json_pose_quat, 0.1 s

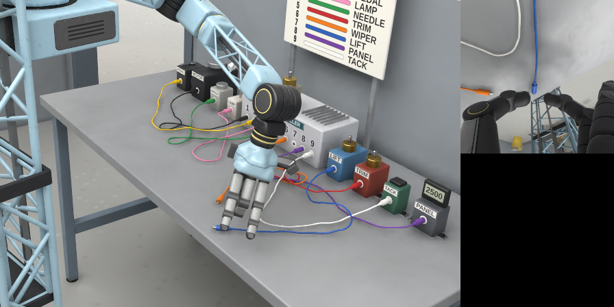R 370 -291 65, -24 14 -96, -73 -67 9, 22, tips 0 -24 158, 30 122 160, 0 22 160, -30 125 157. Camera -595 -1159 866, 65 61 -45, 70 -72 4
{"arm": {"position": [0.370, -0.291, 0.065], "rotation": [0.014, -0.904, 0.404, 0.142], "gripper": 0.022, "thumb": [0.000, -0.024, 0.158], "index": [0.030, 0.122, 0.160], "middle": [0.000, 0.022, 0.160], "ring": [-0.030, 0.125, 0.157]}}

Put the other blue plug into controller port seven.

{"arm": {"position": [0.369, -0.291, 0.059], "rotation": [0.014, -0.905, 0.401, 0.143], "gripper": 0.023, "index": [0.030, 0.126, 0.156], "ring": [-0.030, 0.124, 0.157]}}
